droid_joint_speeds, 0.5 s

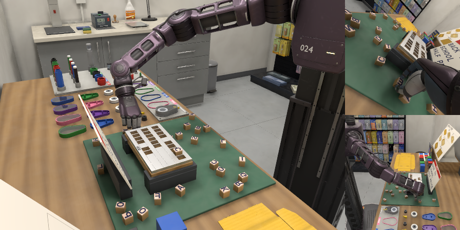R joints 65 61 -96 56 139 -60 -102, 464 -377 30, 0 0 -100, 29 96 0, 7, tips 12 26 104, 13 53 106, 6 37 56, -8 34 51, -18 33 46. Torso joints 745. Base. Camera 867 297 491, -57 -68 -46, -77 64 0

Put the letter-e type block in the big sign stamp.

[0.35, -0.04, -0.11, 0.09, -0.29, -0.12, 0.79, 1.00, 0.002, -0.001, 0.001, 0.000, 0.000, 0.000, 0.000, 0.000, -0.004, 0.000, 0.000, -0.005, 0.000, -0.001, -0.002, 0.000, 0.000, 0.000, 0.000]
